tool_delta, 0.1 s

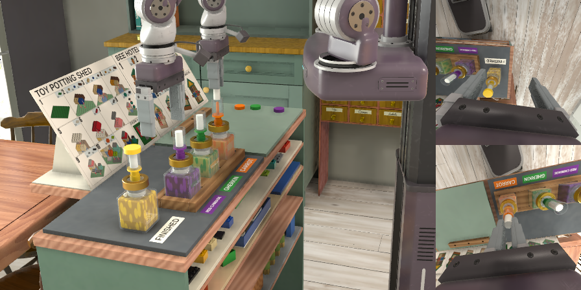R -23 432 1590, 1 100 0, -36 1 -93, 17. L -123 380 1128, -1 100 0, -48 0 -88, 94. Base. Camera 1534, -2 36 93, 100 4 0

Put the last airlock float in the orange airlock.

R500500513500500500494 L500500500 B500500500
